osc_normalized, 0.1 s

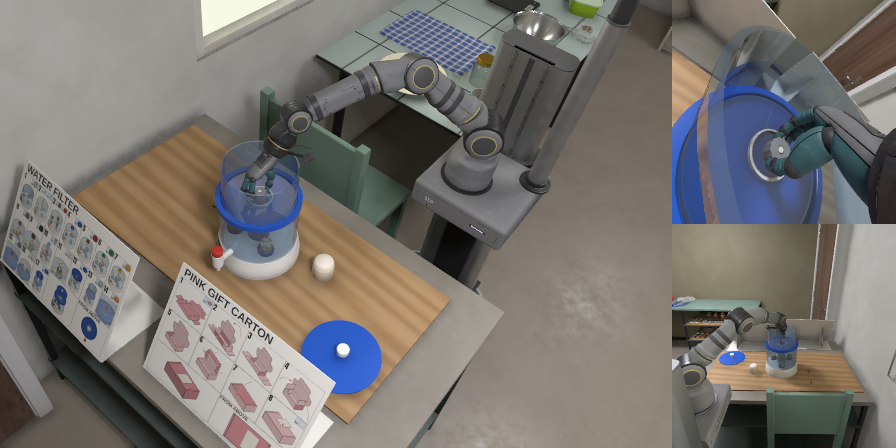R 544 -343 229, -2 0 -100, 97 -26 -2, 24, tips 12 19 104, 20 55 105, 5 57 105. Base. Camera 1317 350 1317, -57 -34 -75, -61 78 11

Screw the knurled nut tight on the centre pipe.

[-0.002, -0.004, -0.001, -0.001, 0.001, -0.313, 0.76, 0.000, 0.000, 0.000, 0.000, 0.000, 0.000, 0.000, 0.000, 0.000, 0.000, 0.000, 0.000]
